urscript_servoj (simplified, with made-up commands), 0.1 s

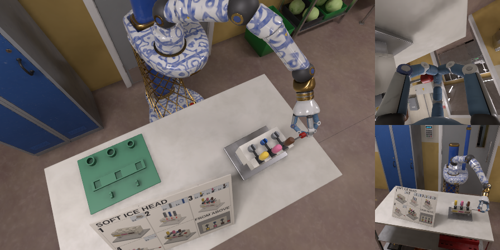R joints -25 60 8 70 -85 42 72, 758 220 109, 76 -26 -59, 64 44 63, 0, tips 0 -7 133, 7 4 133, -5 3 134. Torso joints 577. Base. Camera 747 -327 886, -34 20 -92, 54 84 -2
servoj([-0.4331, 1.0448, 0.1391, 1.2193, -1.4859, 0.7244, 1.2502])
rq_move(255)
set_thumb([0.000, -0.007, 0.133])
set_index([0.007, 0.004, 0.133])
set_middle([-0.005, 0.003, 0.134])
set_torso([0.577])
set_base([0.000, 0.000, 0.0000])

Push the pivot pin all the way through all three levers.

servoj([-0.4253, 1.0428, 0.1304, 1.2269, -1.4662, 0.7950, 1.2385])
set_thumb([0.000, -0.002, 0.130])
set_index([0.000, 0.000, 0.128])
set_middle([0.002, -0.001, 0.129])
